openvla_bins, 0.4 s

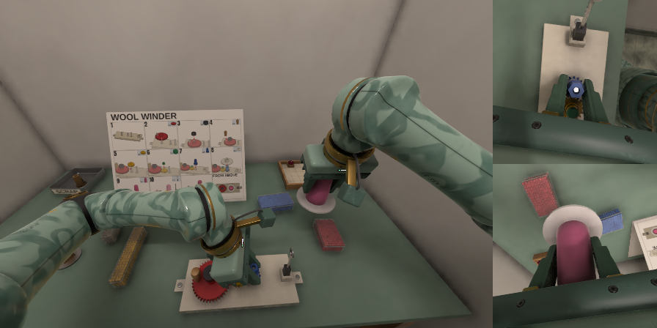R 161 52 396, 1 58 82, -100 1 0, 44. L 17 228 375, 43 76 49, -6 57 -82, 21. Base. Head 20 35. Camera 451, 0 -81 -58

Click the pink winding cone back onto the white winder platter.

128 128 128 128 128 128 78 128 128 127 129 128 128 93 128 128 128 128 128
